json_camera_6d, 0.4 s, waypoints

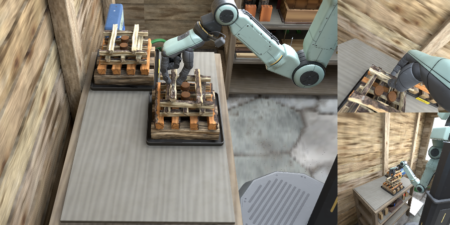R 16 -103 1311, -9 83 55, -100 -9 -3, 4, tips 20 40 149, 22 72 150, 8 54 76, -13 52 68. Base. Camera 1015, 1 -73 -69
{"arm": {"position": [0.016, -0.103, 1.311], "rotation": [-0.031, 0.549, -0.835, -0.995, -0.095, -0.025], "gripper": 0.004, "thumb": [0.020, 0.040, 0.149], "index": [0.022, 0.072, 0.150], "middle": [0.008, 0.054, 0.076], "ring": [-0.013, 0.052, 0.068]}, "base": [0.000, 0.000, 0.000]}

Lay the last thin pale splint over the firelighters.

{"arm": {"position": [0.016, -0.099, 1.315], "rotation": [-0.016, 0.548, -0.836, -0.996, -0.082, -0.035], "gripper": 0.000, "thumb": [0.022, 0.052, 0.146], "index": [0.023, 0.061, 0.146], "middle": [0.008, 0.054, 0.076], "ring": [-0.013, 0.051, 0.068]}, "base": [0.000, 0.000, 0.000]}
